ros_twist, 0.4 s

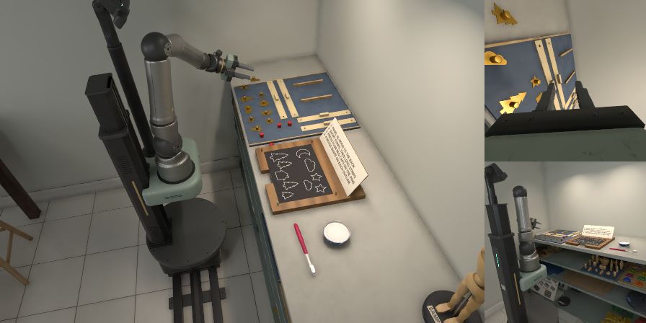R 432 301 129, 91 -6 -40, 40 -9 91, 37. Base. Camera 232 -1122 1010, 6 70 -71, 98 -16 -8

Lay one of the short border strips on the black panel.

twist: {linear: {x: 0.110, y: -0.135, z: -0.004}, angular: {x: 0.34, y: 0.33, z: -0.51}}
gripper: {position: 0.036}
cmd_vel: {linear: {x: 0.000, y: 0.000}, angular: {z: 0.000}}
